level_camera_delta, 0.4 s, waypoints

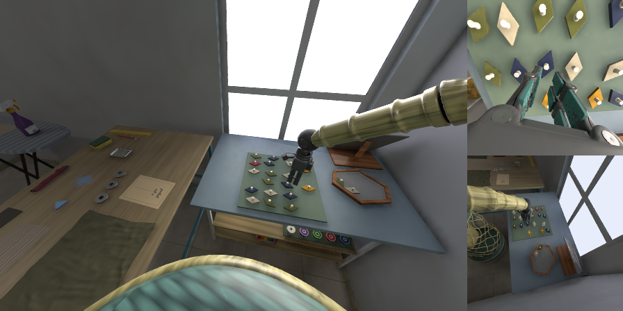R 294 594 496, 0 100 0, 55 0 84, 23. Camera 669, 0 67 75, 100 0 0

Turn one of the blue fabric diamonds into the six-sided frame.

R492511501500502501500
